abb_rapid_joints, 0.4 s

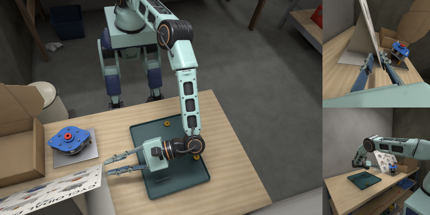R joints -15 77 -17 54 -56 80 -84, 658 -187 93, -5 -96 -28, -86 -10 50, 24. Torso joints 364. Base. Camera 905 -142 806, -51 21 -83, 27 96 8
MoveAbsJ [-14.9,77.4,-16.9,54.0,-55.8,80.3,-83.7], vmax, fine, tool0;
g_MoveTo 23.8;
Set_torso [364.0];
Set_base [0.0,0.0,0.0];

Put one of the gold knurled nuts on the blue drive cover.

MoveAbsJ [-13.4,76.8,-17.5,55.3,-56.3,78.0,-83.5], vmax, fine, tool0;
g_MoveTo 23.9;
Set_base [0.0,-0.1,0.0];
